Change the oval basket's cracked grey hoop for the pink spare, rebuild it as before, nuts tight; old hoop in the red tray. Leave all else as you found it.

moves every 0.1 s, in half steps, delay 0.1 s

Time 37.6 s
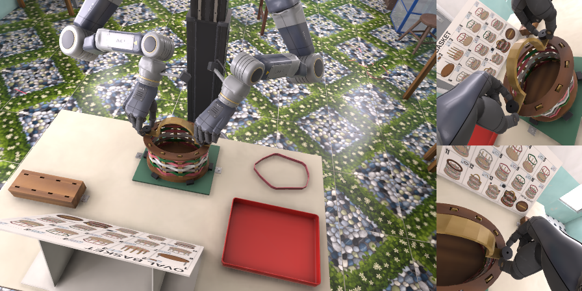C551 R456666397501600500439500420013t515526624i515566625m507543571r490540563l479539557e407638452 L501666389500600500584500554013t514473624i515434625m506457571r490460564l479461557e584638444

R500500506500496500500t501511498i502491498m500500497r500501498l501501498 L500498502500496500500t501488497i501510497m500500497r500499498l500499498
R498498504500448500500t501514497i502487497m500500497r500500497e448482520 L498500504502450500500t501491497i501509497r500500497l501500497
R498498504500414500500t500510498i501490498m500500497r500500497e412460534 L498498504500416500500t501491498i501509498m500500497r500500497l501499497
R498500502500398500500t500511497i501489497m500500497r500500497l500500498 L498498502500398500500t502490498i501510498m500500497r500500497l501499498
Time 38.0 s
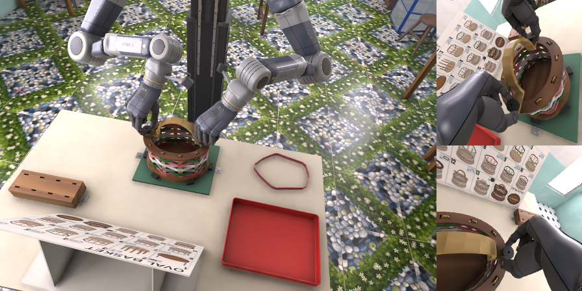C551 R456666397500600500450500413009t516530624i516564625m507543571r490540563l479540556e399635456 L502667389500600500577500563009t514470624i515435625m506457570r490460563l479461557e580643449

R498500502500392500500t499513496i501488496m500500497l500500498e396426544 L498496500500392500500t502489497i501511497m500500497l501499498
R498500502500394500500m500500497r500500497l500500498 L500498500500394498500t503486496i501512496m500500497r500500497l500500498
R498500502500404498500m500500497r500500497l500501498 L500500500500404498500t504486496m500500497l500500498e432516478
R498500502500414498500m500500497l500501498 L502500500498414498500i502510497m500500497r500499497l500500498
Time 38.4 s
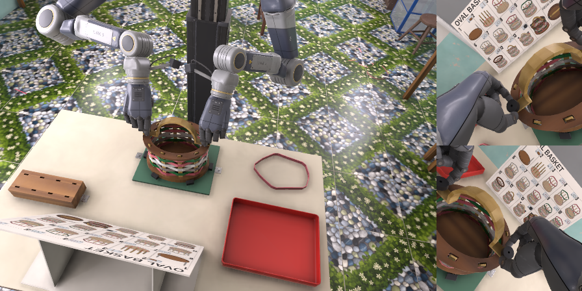C551 R456666398499600500525500403009t516530624i515563625m507543567r490540560l479540554e380617462 L501666390500600501511499599009t513471624i515436625m506457567r490460560l479460554e562651453

R500500500500424500500 L502498500498422498500l500499498
R500500498500434500500t499511497i502489497m500500498r500501498l500500499 L502498500500432500500t504487497e464488436
R498498498500474498500t500505499i501495499m500500499r500500499e488454484 L500498500500472500500t502494499i500504499
R498498498500524498500t500501500i500501500m500500501r500500501l500500501 L500498498500524498500t500501500i499500500m500500501r500501501l500501501
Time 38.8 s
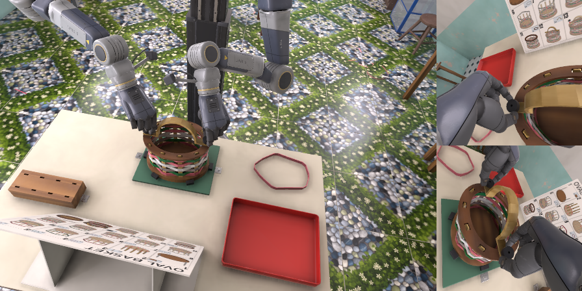C551 R456666398499600500569501428009t517529624i516563625m507543564r490541558l478541552e373601458 L501666389499600500460500592009t513471624i516436625m506457564r490459558l478459552e555650443

R502500500500558500500t500499500i500502500 L502500500500560498500t500502500i499498500
R500500500498578500500t500497500i500503500 L502498502498578500500t500503500i500497500e536508566
R500498498498588500500 L500498502498586502500e550498550
R502498498500598502500 L500498500500596500500
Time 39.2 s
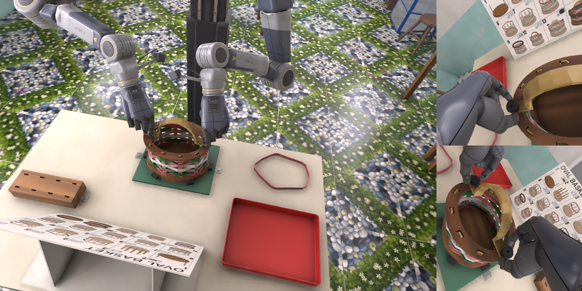C551 R456666398501600500530500405013t517527624i516567625m507543566r490540559l478541553e381619462 L501666389500600500506500600014t514474624i515433625m506457565r490460559l478460553e563651454

R502498498500604502500t500501500i500498500m500500501 L504500500500604500500t500499500i500502500m500500502r500500502l501500502
R504500500500606502500t499500500i499499500m500500505r500500502l501499503e606574454 L506502500500608500500t501499500i500501500m500500505l501501502
R504500502500602502500i499497500m499500509r500500507l501498506 L506500502500600500500t502495500i500503500m500500509r500500507l501501506
R502500504500584502500t499502500i499500500m499500507e586534458 L504498500500582502500
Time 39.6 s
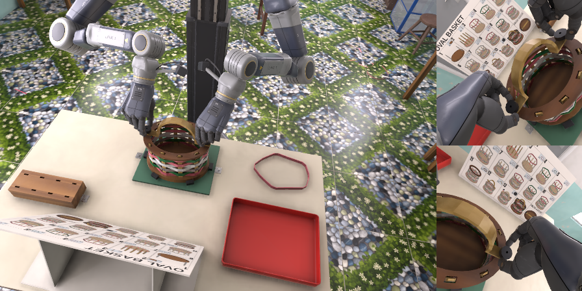C551 R456666397501600500455501411014t516526624i515566625m507543569r490540560l479540555e402636454 L501666389501600500574500568013t514473624i515433625m507457568r490460561l479461555e582641447

R500500504500552502500t500507499i501495499m500500502r500500503l500500502 L500496500500552502500t502492498i501508498m500499502r500499502l500500502
R500500502500500500500t500512497i501490497m500500497r500501498l500501498 L500496500500502500500t501488496i502512496m500500497r500500497l500500498
R500500502500454500500t501514496i502487496r500500497 L498498504500454500500i502513496r500500497
R498498504500418500500m500500497r500500497l501500497e418466534 L498498504500418500500t500488497m500500497r500500497l501499497
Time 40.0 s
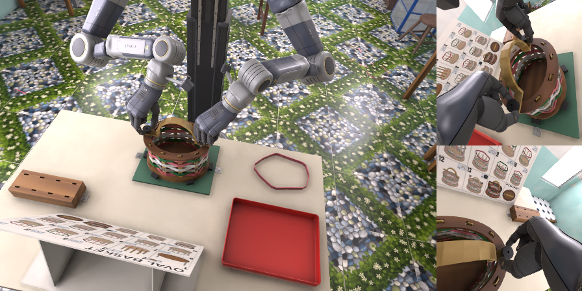C551 R456666397500600500437501423009t515529624i515564625m506543571r490541564l479540557e404637453 L502667389500600500586500550008t515469624i516435625m507457571r490460563l479461557e583639446

R500498502500400500500m500500497r500500497l501501498 L498498502500400500500m500500497r500500497
R500498502500392500500t500512497m500500497l501501498e394424544 L498496500500392500500t502487497m500500497l501499498
R500498502500394498500m500500497r500500497l500500498 L500496500500394500500t503487496m500500497r500500497l500500498e406538516
R500500502500404498500m500500497r500500497l500500498 L502498502500404498500e430518480
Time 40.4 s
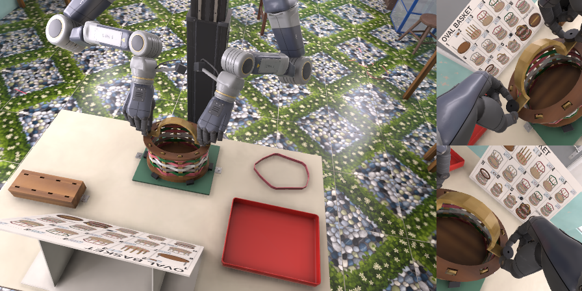C551 R456666398499600501505501400009t516530624i515564624m506543568r490541561l479541555e383622461 L501666389499600500531500595008t513470624i516436625m507457568r491460560l479460554e565650455

R502500502500412498500 L502500502500412498500t504487496i501511497m500500497r500499497l500500498e450502450
R502500502500422498500m500500497r499501498l500501498 L502500500498420500500
R500498500500432498500 L502498500498430500500
R500498500498454498500 L500496500500452498500t504487496m500499498r499499499l500499499
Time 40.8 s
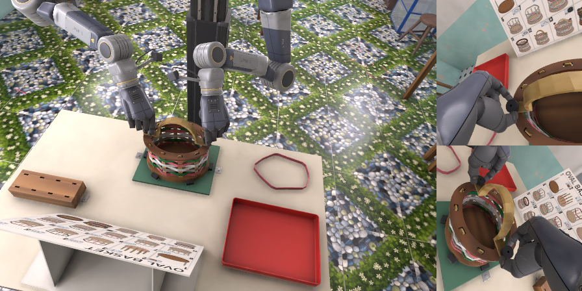C551 R456666398500600501563501422009t516530624i515564624m507543564r490541558l479541552e374602459 L501666389499600500469500595008t514470624i515436625m507457565r491459557l479460552e556650445

R500498498498480498500i502488497m500501499r500501499l500501499 L500496500500478498500
hold
Re502492492 Lm500499499r500498499l500499499
Rt499512497m500501500r500501499
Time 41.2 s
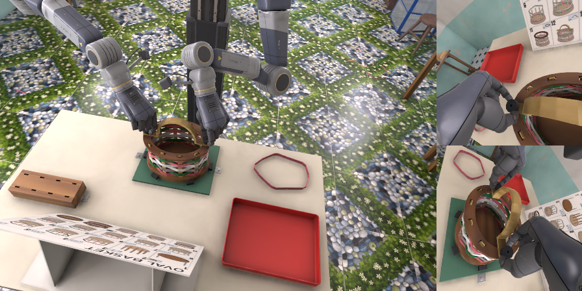C551 R456666398500600500573500432009t517530624i515564625m507544563r490542557l478542551e373598457 L501666389500600500455500589009t515470624i515436625m507456563r490458556l478459551e554649442

hold
hold
R502500502500502500500i502489497 L502498500500502500500t503488497
R502500502500516500500t500506499i501495499 L502498500500516500500t502494499i501505499
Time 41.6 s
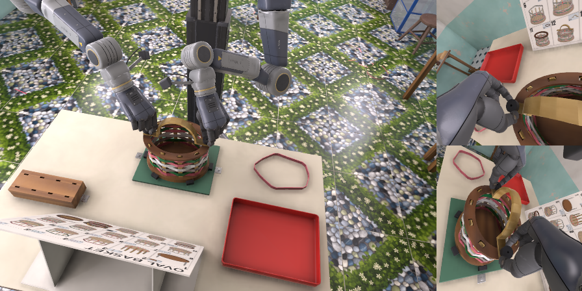C551 R456666398500600500573500432010t516530624i516564625m507545563r490543556l478542551e373598457 L501666389500600500455500589009t515470624i515436625m507455562r490457556l478458551e554649442

R502500502500532500500t500499500i499500500 L502500500500534500500t499500500i500499500e522504522
R502500502500556502500t500498500i499501500 L502500502500558500500t500501500i500498500
R502500502500578502500t501497500i500503500 L500500502500576500500t499502499i500497500e538508562
R502498500500590500500 L500498500500588502500
